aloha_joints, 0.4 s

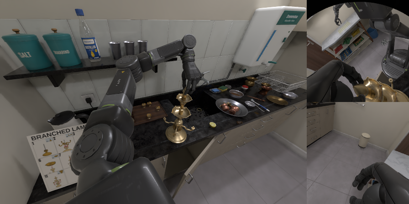R joints 87 123 -99 63 138 -69 -50, 96 -733 221, 9 32 -94, 96 -27 0, 19, tips 15 30 124, 23 64 125, 7 64 125, -10 40 66, -22 39 59. L joints 110 58 -96 68 134 -107 -89, 428 366 385, -1 0 -100, 34 94 -1, 19, tips 13 -30 124, 24 -64 126, 7 -64 125, -10 -43 56, -22 -42 51. Torso joints 381. Base. Head 57 38. Camera 36 71 666, 43 66 -61, 84 -54 0
[1.919, 1.021, -1.679, 1.188, 2.346, -1.871, -1.554, 0.20, 0.013, -0.030, 0.124, 0.024, -0.064, 0.126, 0.007, -0.064, 0.125, -0.010, -0.043, 0.056, -0.022, -0.042, 0.051, 1.514, 2.151, -1.727, 1.101, 2.410, -1.201, -0.871, 0.20, 0.015, 0.030, 0.124, 0.023, 0.064, 0.125, 0.007, 0.064, 0.125, -0.010, 0.040, 0.066, -0.022, 0.039, 0.059, 0.381, 0.000, 0.000, 0.000, 0.998, 0.663]

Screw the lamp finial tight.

[1.944, 1.150, -1.669, 1.347, 2.294, -1.652, -1.208, 0.26, 0.013, -0.027, 0.124, 0.024, -0.067, 0.126, 0.007, -0.066, 0.125, -0.010, -0.042, 0.057, -0.021, -0.041, 0.051, 1.513, 2.154, -1.725, 1.106, 2.410, -1.200, -0.870, 0.20, 0.015, 0.030, 0.124, 0.023, 0.063, 0.125, 0.006, 0.064, 0.125, -0.010, 0.040, 0.065, -0.022, 0.039, 0.059, 0.381, 0.000, 0.000, 0.000, 0.998, 0.663]
